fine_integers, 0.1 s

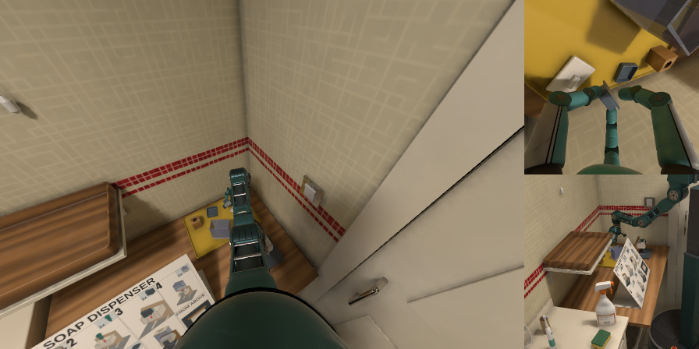R 630 159 96, 17 58 -80, 1 81 59, 32, tips 0 -26 153, 18 10 150, -23 13 152. Base. Camera 111 -1 818, 70 -1 -71, -2 -100 0
62998,15908,9646,978,28332,9165,3174,0,-2567,15252,1775,1025,14964,-2281,1317,15239,0,0,0

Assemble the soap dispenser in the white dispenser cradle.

63605,14804,9870,4295,27617,9627,1687,0,-1967,15054,1733,1031,14950,-1456,860,14950,1,0,-3
